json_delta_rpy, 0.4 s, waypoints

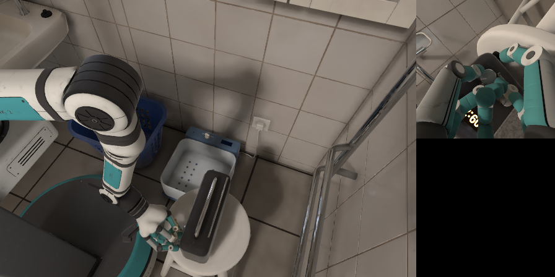R 88 -443 512, -16 -80 -58, 98 -17 -4, 24, tips 0 -17 147, 43 -14 147, 12 18 145, 13 -18 90, 14 5 117. Camera -61 -602 1376, 51 21 -83, 38 -93 0

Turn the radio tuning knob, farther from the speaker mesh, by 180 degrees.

{"arm": {"position": {"x": -3.1, "y": -0.5, "z": 0.7}, "rotation": {"roll": 2.0, "pitch": -31.0, "yaw": -0.2}, "grip": 0.06, "thumb": {"thumb_x": 0.0, "thumb_y": 15.0, "thumb_z": -8.7}, "index": {"index_x": -0.6, "index_y": 0.4, "index_z": -0.4}, "middle": {"middle_x": -9.7, "middle_y": -15.1, "middle_z": -9.4}, "ring": {"ring_x": -1.1, "ring_y": 0.9, "ring_z": 3.6}, "little": {"little_x": 2.9, "little_y": 1.1, "little_z": -4.0}}}
